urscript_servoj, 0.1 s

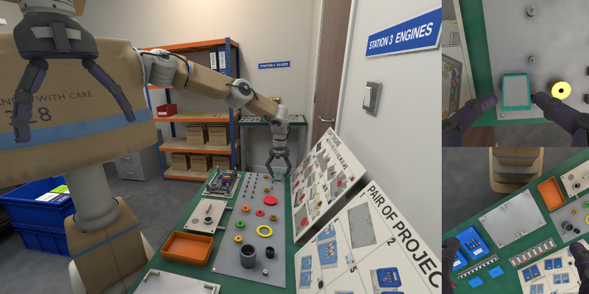R joints 134 -10 -91 86 -84 43 98, 284 10 1228, 0 0 -100, 0 100 0, 126, tips 0 -74 146, 0 74 147. L joints 44 67 -105 25 -40 38 101, 180 732 814, 0 0 -100, -86 -52 0, 42, tips 0 30 146, 0 -29 147. Torso joints 604. Base. Camera 674 -28 1287, -72 60 -34, 66 75 -7
servoj([2.3383, -0.1784, -1.5828, 1.4924, -1.4628, 0.7580, 1.7091]) # right
rq_move(0) # right
set_thumb([0.000, -0.074, 0.146]) # right
set_index([0.000, 0.074, 0.147]) # right
servoj([0.7755, 1.1614, -1.8305, 0.4436, -0.6917, 0.6598, 1.7634]) # left
rq_move(169) # left
set_thumb([0.000, 0.030, 0.146]) # left
set_index([0.000, -0.029, 0.147]) # left
set_torso([0.604])
set_base([0.000, 0.000, 0.0000])

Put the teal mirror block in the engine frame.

servoj([2.3383, -0.1788, -1.5835, 1.4914, -1.4627, 0.7584, 1.7084]) # right
servoj([0.7745, 1.1578, -1.8318, 0.4400, -0.6889, 0.6602, 1.7656]) # left
set_thumb([0.000, 0.031, 0.146]) # left
